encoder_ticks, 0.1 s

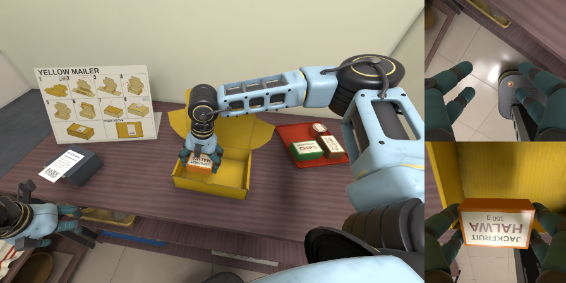R joints 101 46 -107 113 -87 75 13, 440 -139 119, 4 6 -100, -60 -80 -7, 76, tips 18 -45 131, 19 47 131, -19 47 132, -19 -45 131. L joints 74 73 -83 131 -109 81 -32, 410 250 100, 21 0 -98, -1 -100 0, 53, tips 19 35 131, 19 -34 131, -19 -34 131, -19 34 131. Torso joints 675. Base. Camera 126 -32 574, 61 -29 -74, -42 -91 0
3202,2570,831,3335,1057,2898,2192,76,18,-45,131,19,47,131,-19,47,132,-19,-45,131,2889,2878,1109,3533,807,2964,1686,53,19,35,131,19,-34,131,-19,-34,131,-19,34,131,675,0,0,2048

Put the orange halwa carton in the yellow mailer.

3191,2547,832,3319,1049,2884,2200,61,18,-37,131,19,35,132,-19,35,132,-19,-33,131,2889,2879,1109,3534,807,2964,1687,53,19,35,131,19,-34,131,-19,-35,131,-19,35,131,675,0,0,2048
